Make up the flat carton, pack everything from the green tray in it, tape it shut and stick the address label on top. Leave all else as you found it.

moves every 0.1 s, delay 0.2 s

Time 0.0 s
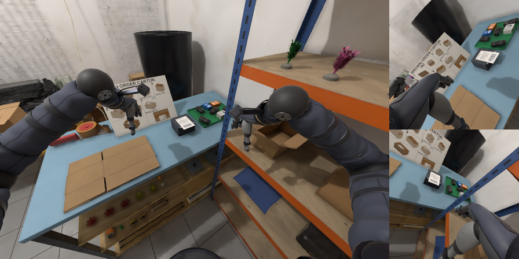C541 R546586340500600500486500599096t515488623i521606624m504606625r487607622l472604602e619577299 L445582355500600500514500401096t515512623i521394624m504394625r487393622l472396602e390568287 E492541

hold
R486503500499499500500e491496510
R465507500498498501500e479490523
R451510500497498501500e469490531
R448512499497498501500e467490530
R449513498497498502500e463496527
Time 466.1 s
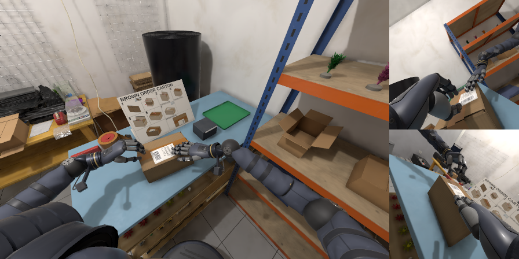C543 R500640342471595510410469531030t555604575i527643597m505654601r483644598l460623585e593606277 L444617335569565532446575462018t515470624i521437625m504436625r487436621l472435610e380594239 E517543

R502505499r499497503 L474485488e509508484
R498505497i499498503m499492508r499498502 L480489491e509510489
R492505494r499499501 L487493495e507509494
R486505491m500493507 L493496498e504507497
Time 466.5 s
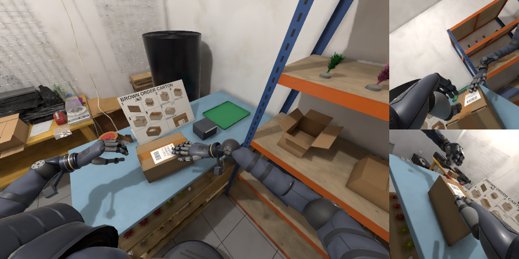C543 R500640342471595510410469530030t555604575i527643597m505654601r483644598l460623585e593606277 L432610330569564532447576463018t515470624i521437625m504436625r487436621l472435610e382594230 E517543

R482505489i500498502m502494507 L497499499500500499500
R480505488i500499500m503494507r501499501
R478505488i501500500m504494507 L499500500
R478505487i501498501
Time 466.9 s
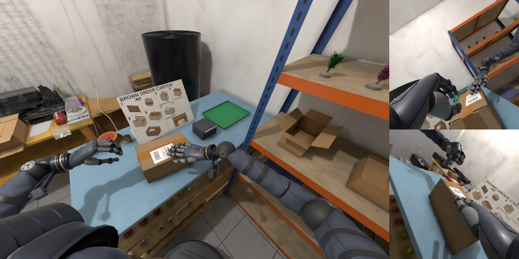C543 R495639339470595510411468531029t555604575i526643598m502653602r482644598l460623585e591607277 L428608328570564532447576463018t515470624i521437625m504436625r487436621l472435610e384597228 E517543

R479506487i501498502m505493507r501500500
R480505488i501498501r501500500
R484505490m505494507 L500501501
R488505492i502499501m505494507r500500501
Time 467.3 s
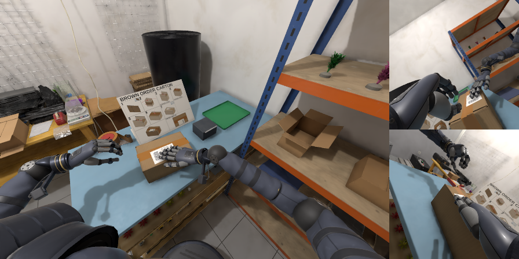C543 R486639334470595510411468532029t555604575i526642598m502653602r482644598l460623585e587609278 L428608328570564532447576463018t515470624i521437625m504436625r487436621l472435610e384597228 E517543

R493505495m505494507
Ri501500501m504494506r500500501
Rr500501500
Ri500499502
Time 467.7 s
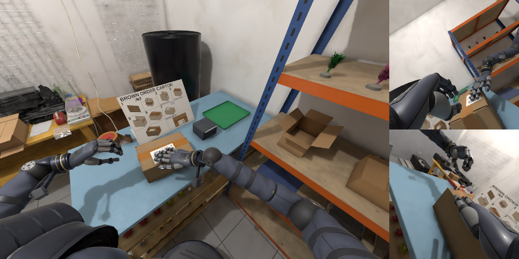C543 R481639332470595511411468531029t555604575i527642597m504653602r482645598l460623585e584610279 L428608328570564532447576463018t515470624i521437625m504436625r487436621l472435610e384597228 E517543

Ri500499501 L499500500
Rr500499501
Rr500500499 L499500500
Rr501500500
Rm504494506r500501498
L499500501
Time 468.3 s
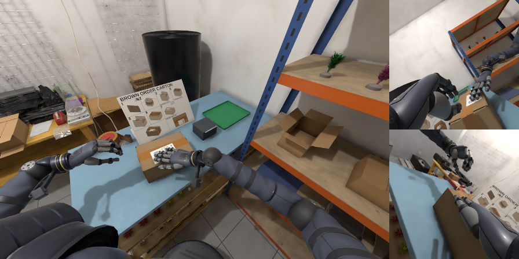C543 R481639332470595511411468531030t555604575i527643597m504653602r482644599l460623585e584610279 L428608328570564532447576463018t515470624i521437625m504436625r487436621l472435610e384597228 E517543

Rr500501498
Ri499500500
R501501498i499500500r500501497 L496496498t500509500i500491500m500491500r500491500l500491500
R502493499498499495500i500501500r500501497 L490488495501500498500t500517500i500483500m500483500r500488501l499482500
R505482501498499494500r500502496 L485480492502500495500t500524500i500476500m500477500r500481501l499480500e505505495
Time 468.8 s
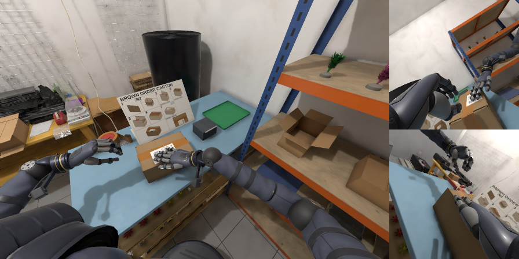C543 R481639332470595511411468531029t555604575i527643597m504653602r483644599l460623585e584610279 L428608328570564532447576463018t515470624i521437625m504436625r487436621l472435610e384597228 E517543

R510470504498499494500m502496504 L480474490503500494500t500526500i500475500m500479501r500478501l500480497e509512496
R517464508498500495500m498502498r500503497 L482476491503500495500t500524500i500478500m500474500r500476500l501483494e507509498
R525464512498500495500i500500499m497505495 L490486495t500518498i500486499r500478499l501485493
R530466515498499494500m497505495 L497495498501500499500i500491498l500490495
